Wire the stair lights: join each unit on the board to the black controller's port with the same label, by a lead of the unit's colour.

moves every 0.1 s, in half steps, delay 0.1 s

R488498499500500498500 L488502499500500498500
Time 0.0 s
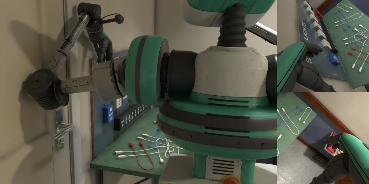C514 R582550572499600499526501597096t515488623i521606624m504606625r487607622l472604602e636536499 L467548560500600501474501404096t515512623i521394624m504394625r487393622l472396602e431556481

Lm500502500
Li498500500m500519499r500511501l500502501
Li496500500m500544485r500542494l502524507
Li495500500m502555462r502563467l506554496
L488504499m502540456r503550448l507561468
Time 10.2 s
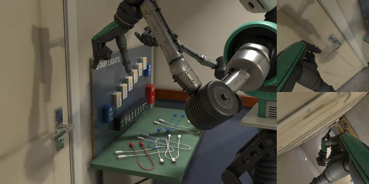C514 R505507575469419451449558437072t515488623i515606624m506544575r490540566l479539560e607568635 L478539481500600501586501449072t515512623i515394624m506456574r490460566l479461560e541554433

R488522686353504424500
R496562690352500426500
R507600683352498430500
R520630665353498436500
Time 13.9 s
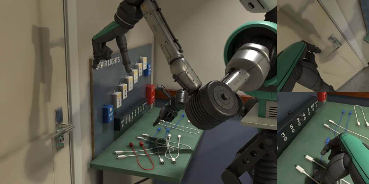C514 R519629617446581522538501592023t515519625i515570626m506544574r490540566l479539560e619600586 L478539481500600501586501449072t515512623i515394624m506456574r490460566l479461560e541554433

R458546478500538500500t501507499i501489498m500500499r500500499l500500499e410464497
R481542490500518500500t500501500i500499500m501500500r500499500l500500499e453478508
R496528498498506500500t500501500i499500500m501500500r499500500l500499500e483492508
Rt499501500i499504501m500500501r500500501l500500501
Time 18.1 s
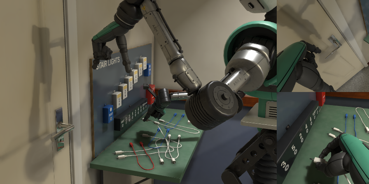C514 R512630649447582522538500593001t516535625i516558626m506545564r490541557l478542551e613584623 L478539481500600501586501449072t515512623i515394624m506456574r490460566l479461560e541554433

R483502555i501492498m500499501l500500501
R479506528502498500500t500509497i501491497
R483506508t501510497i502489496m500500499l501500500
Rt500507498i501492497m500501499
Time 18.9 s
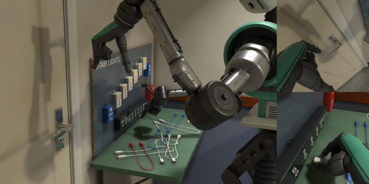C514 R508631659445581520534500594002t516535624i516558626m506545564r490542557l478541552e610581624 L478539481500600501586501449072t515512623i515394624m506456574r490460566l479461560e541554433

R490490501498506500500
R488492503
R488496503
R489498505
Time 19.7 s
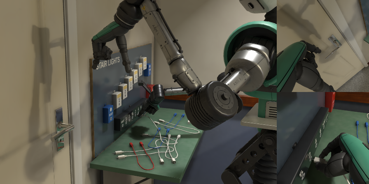C514 R505630660446582521536500593002t517535624i516558626m506545564r490542558l478541553e605580623 L478539481500600501586501449072t515512623i515394624m506456574r490460566l479461560e541554433

hold
Rt500508498i501491497m500499501
R494500501502502500500t501513496i502486495
R490500501502504500500t501514495i502485494m500500499r500500499l500501499
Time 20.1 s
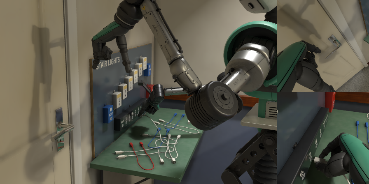C514 R504630660446582521536500593002t516535624i516558626m506545564r490542558l478541553e605580623 L478539481500600501586501449072t515512623i515394624m506456574r490460566l479461560e541554433

R488500499500504502500t502516495i503484494r500501499
R486500501500504502500t503520493i504480492
R482500500t504523491i505476489r500501499
R482500500t504525489i504473487
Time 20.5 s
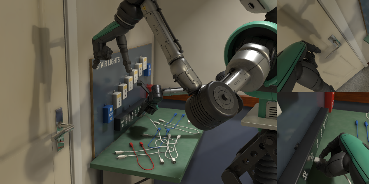C514 R503630660447581523540500592000t516537624i518558626m506545563r490543557l478542552e602579620 L478539481500600501586501449072t515512623i515394624m506456574r490460566l479461560e541554433

R480498500t505527488i504470485l501500499
R480498500t506529487i506470484
R480500500t507528487m500501499
Ri506470485
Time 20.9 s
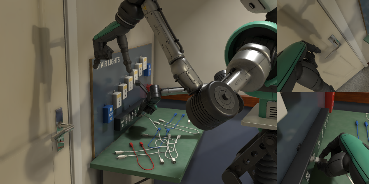C514 R502630660447582523540500592000t514537624i516558625m506545563r490543556l478542551e600578620 L479539481500600501586501449072t515512623i515394624m506456574r490460566l479461560e541554433

R486500499500498502500
hold
hold
R486500497
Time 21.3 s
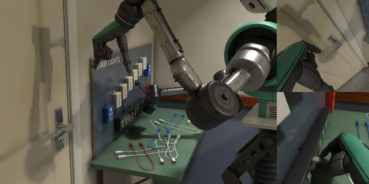C514 R501630661447581523540500592000t514538624i516559626m506546562r490543556l478542551e600578620 L479539481500600501586501449072t515512623i515394624m506456574r490460566l479461560e541554433

R488500497
R494502497t508527488
R502502500
R506502503
R506500503
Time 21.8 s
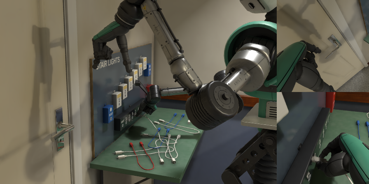C514 R501630661446581523539500592000t516537624i516558626m506546562r490543556l478542551e601579620 L478539481500600501586501449072t515512623i515394624m506456574r490460566l479461560e541554433

R506500501
Rt506526489i505473487r500500499
Rt505522491i504477489
Rt505525489i505474487
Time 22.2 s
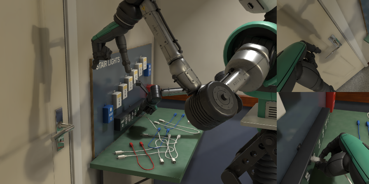C514 R502631661446581523539500592000t517536624i517558625m506546562r490543556l478542551e602579621 L478539481500600501586501449072t515512623i515394624m506456574r490460566l479461560e541554433

Rt504520492i503479491
Rt501507498i501493498
R504498500t499500500i499501500
R504496500t499499500i497501500
R506492501t499499500i498502500
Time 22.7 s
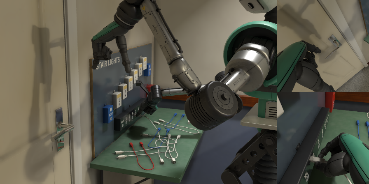C514 R502630661446581523539500592003t517534625i517559626m506546562r490543556l478542551e602579621 L478539481500600501586501449072t515512623i515394624m506456574r490460566l479461560e541554433

R514474497t500499499i499502499
R528456499500502500500t499495499i499505499m500500502r500499502l500499501
R559446518500510500500t499492500i499507500m500497504r500499504e552500541
R589448539500516500500m500499504r500499503l500499504
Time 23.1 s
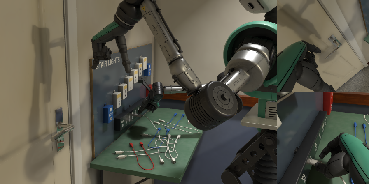C514 R507624661446581524540500591008t517531624i516563625m506545563r490542557l478541551e609580626 L478539481500600501586501449072t515512623i515394624m506456574r490460566l479461560e541554433

R605468558500520500500t499497500m500499507r500498506l500499503
R606492572500524500500m500501505r500500504l501498506
R603518576498526500500t499500500m500500503r500500504l501499504e566498526
R594540571498524498500m500500502r500500502l501499504e556498519
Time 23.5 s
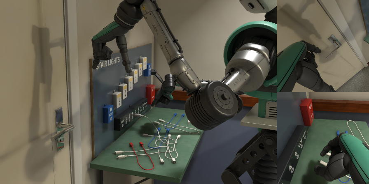C514 R529619674451581532554500584014t516526624i515567626m506544570r490541563l479539557e625580633 L478539481500600501586501449072t515512623i515394624m506456574r490460566l479461560e541554433

R569566553500518498500m500500502r500500502l500500502e538506506
R541582532500512500500m500500502r500500502e517514492
R519572514m500500502r500499501
R506552505m500500502r500499501
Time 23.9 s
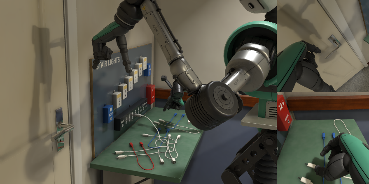C514 R542633683455581537564500577014t515526624i515567626m507544572r490541565l479539559e630582633 L478539481500600501586501449072t515512623i515394624m506456574r490460566l479461560e541554433

R502530500
hold
hold
hold
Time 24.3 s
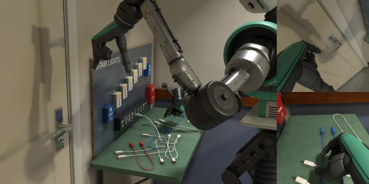C514 R543638684455581537564500577014t515526624i515567626m507544574r490540566l479539559e630583632 L478539481500600501586501449072t515512623i515394624m506456574r490460566l479461560e541554433

hold
R498498500
hold
hold
R500498500
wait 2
R487510509t500502500i500498500
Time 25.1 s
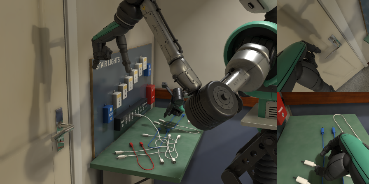C514 R542638684455581537564500577014t515526624i515567626m507544574r490540566l479539559e629583632 L478539481500600501586501449072t515512623i515394624m506456574r490460566l479461560e541554433

R472522517t500505499i500494499
R468536523500500498500t500502500i500498500
R470540521
R481534512
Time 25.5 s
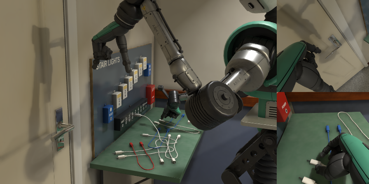C514 R536645688456582537564500577010t515529624i515564625m507544574r490540566l479539559e620583628 L478539481500600501586501449072t515512623i515394624m506456574r490460566l479461560e541554433

R491522505
R500510502
hold
hold
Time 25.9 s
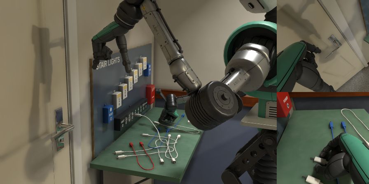C514 R535648689456582537564500577011t516528624i515565626m507544574r490540566l479539559e617583627 L478539481500600501586501449072t515512623i515394624m506456574r490460566l479461560e541554433

hold
R500504500t499504500i500495500
R500506500
Rt499505500i500494500
R500508500t499505500i501493500
Rt499505500i501493500
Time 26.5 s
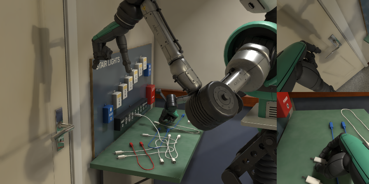C514 R535648689456581537564499577005t516532625i516560626m507544574r490540566l479539559e617583627 L478539480500600501586501449072t515512623i515394624m506456574r490460566l479461560e541554433

Rt499505500i501492500
R500508500t499504499i501494498
Rt499509496i501489495m500500498r500500498l500500498
Rt499515494i502484493m500500497r500500497l501500497
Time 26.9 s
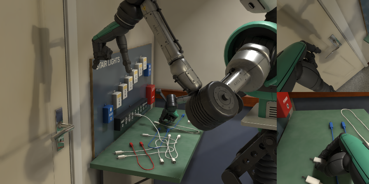C514 R535648689455581537564500577002t517533625i516557627m507544574r490540566l479539559e617583627 L478539480500600501586501449072t515512623i515394624m506456574r490460566l479461560e541554433

Rt500516494m500500497
Rt501517495i503483494m500500497r500500497l501501497
Rt501516495i503483494m500500497r500500497
R500506498
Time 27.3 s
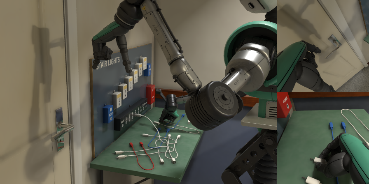C514 R535648689456581537564499577001t516535624i516557626m507544570r490540562l479540555e617583627 L478539481500600501586501449072t515512623i515394624m506456574r490460566l479461560e541554433

R500492498m500500497r500500497l500500498
R500472498
R502432496t500513496i502485494m500500497r500501497l500500498e528488525
R503400488t500509498i502489497m500500497l500501498e533482533
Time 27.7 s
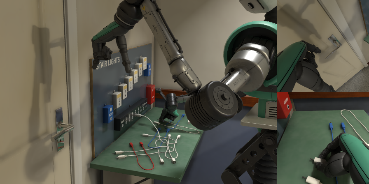C514 R535644688456582537564500577001t516535624i516557626m507544567r491540559l479540553e620582629 L478539481500600501586501449072t515512623i515394624m506456574r490460566l479461560e541554433

R494386477498496502500i502490497r499501499l500501499
R479392466496492504500t501511497i502489496m500501498r499501499
R459414450489482507500t502513496i502487495l500501499
R442444436483474510500t502514496i502486495m500501499r500501499
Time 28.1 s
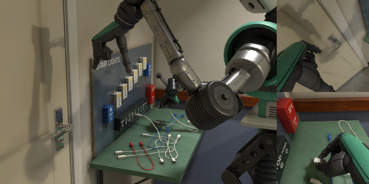C514 R532621683452582533560503580002t516534625i516557626m507545564r490541557l479541552e624579634 L478539481500600501586501449072t515512623i515394624m506456574r490460566l479461560e541554433

R432488435477464514500t502516495i502485494r500501499e494498499
R431526443473460513500t502517495i503483494
R441554468477468510500r500501499
R453568489487482507500
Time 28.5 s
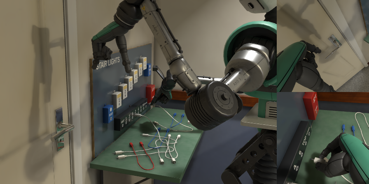C514 R518621669440580506538522590001t516535625i517557626m507545563r490542556l478542551e621579632 L478539481500600501586501449072t515512623i515394624m506456574r490460566l479461560e541554433

R468558501
R480542504
R492520503500500500500
Rt502511496i500487495
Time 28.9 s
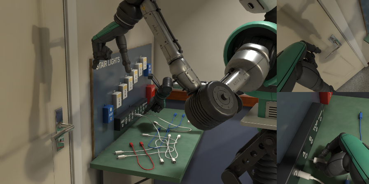C514 R511632669438579500533526591001t516535625i518557627m507545563r490543556l478542551e616580629 L478539481500600501586501449072t515512623i515394624m506456574r490460566l479461560e541554433

R502500502t502508498i499490497
Rm500499501r500500501l500500501
Ri501491497
Rr500500502
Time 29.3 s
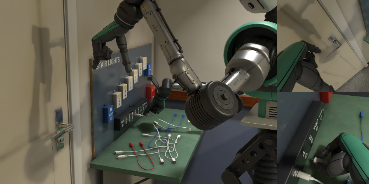C514 R511632669438579500533526591002t517534625i516557627m507545564r490543556l478542551e616580629 L478539481500600501586501449072t515512623i515394624m506456574r490460566l479461560e541554433

R500498500
R496494504498500498500
R491490507498502496500
R489492509
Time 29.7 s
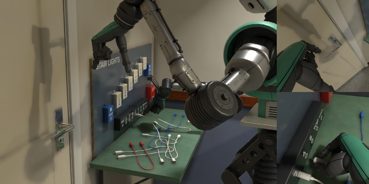C514 R511631670439579499533526591002t517534625i516557626m507544564r490543558l478542552e614579629 L478539481500600501586501449072t515512623i515394624m506456574r490460566l479461560e541554433

R489498505
R490500503
R492500503
hold
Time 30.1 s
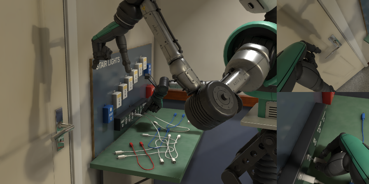C514 R509631671440580500534526590002t517534625i516557626m507544564r490543558l478542552e611578629 L478539481500600501586501449072t515512623i515394624m506456574r490460566l479461560e541554433

hold
Rt502511497i501490497
Rt502509497i501491497r500500499
R496498500t503513496i502487496
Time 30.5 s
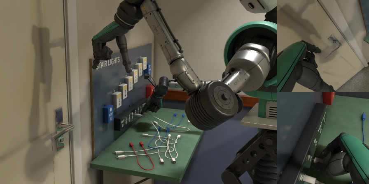C514 R508631671440580500534526590002t516534625i516557626m507544564r490543558l478542552e611578628 L478539481500600501586501449072t515512623i515394624m506456574r490460566l479461560e541554433

R492498501500502498500t503519493i503480492m500500501
R488498501498504498500t504527489i505473488m500501500
R486498499498506498500t505529487i506470485
R486500499t505532485i507468483m500500499
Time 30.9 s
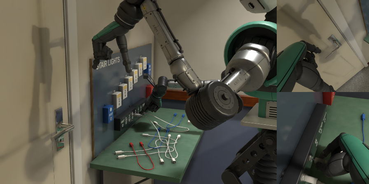C514 R507630672441580500535526590001t516535625i516557626m507544565r490543557l478542552e609578628 L478539481500600501586501449072t515512623i515394624m506456574r490460566l479461560e541554433

R484498498500502498500m500500499r500500499l500500499
R482498500t505531486
R480498500t506530486
R478498500
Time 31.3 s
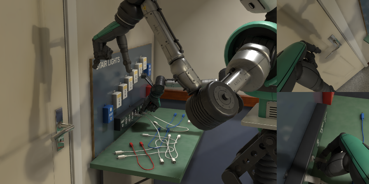C514 R506630672442582501538526589000t515536624i516557626m507545563r490543556l478542551e605576627 L479539481500600501586501449072t515512623i515394624m506456574r490460566l479461560e541554433

hold
hold
R486498499
hold
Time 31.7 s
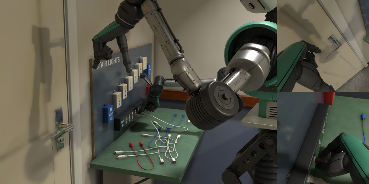C514 R505630672443582501538526589000t515537624i516558626m507545563r490543556l478542551e604576626 L479539481500600501586501449072t515512623i515394624m506456574r490460566l479461560e541554433

hold
R484502496
R486504497
R494504497
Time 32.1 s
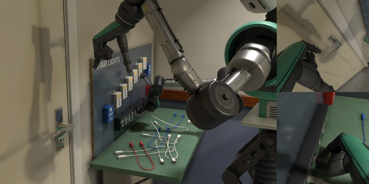C514 R505630672442582502538525589000t515537624i516558626m507545563r490543556l478542551e604576626 L479539481500600501586501449072t515512623i515394624m506456574r490460566l479461560e541554433

R502504498
R506504499
R506502499
R506502499
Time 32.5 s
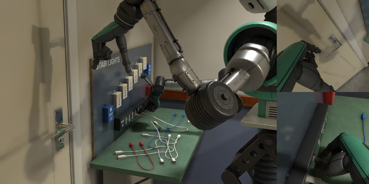C514 R506631672442581501538526589000t517536624i516557626m507545563r490543556l478542551e606577627 L478539481500600501586501449072t515512623i515394624m506456574r490460566l479461560e541554433

hold
hold
R504500500t504523491i505475489 L508502499511494495500t500497501i500502501e506510501
Rt501508497i501491497 L516508500523488488500t500492502i500508502e514520497
